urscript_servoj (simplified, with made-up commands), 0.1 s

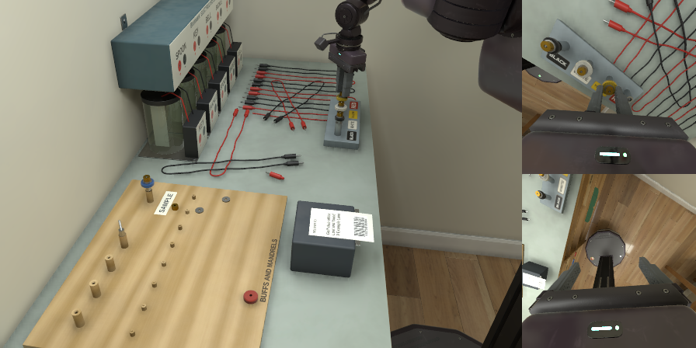R joints 158 23 -123 137 -43 41 -157, 300 -69 322, 0 0 -100, 0 -100 0, 110. L joints 97 11 -125 67 -61 19 -119, 575 97 94, 0 0 -100, 100 3 0, 22. Torso joints 824. Base. Camera -436 731 635, 76 -30 -58, -36 -93 1
right: servoj([2.7590, 0.4004, -2.1384, 2.3872, -0.7483, 0.7204, -2.7337])
right: rq_move(0)
left: servoj([1.6957, 0.1965, -2.1761, 1.1769, -1.0627, 0.3271, -2.0788])
left: rq_move(204)
set_torso([0.824])
set_base([0.000, 0.000, 0.0000])

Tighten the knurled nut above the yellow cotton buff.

left: servoj([1.6386, 0.2267, -2.0620, 1.1528, -1.1499, 0.2472, -1.6555])
set_base([0.000, 0.000, -0.0004])
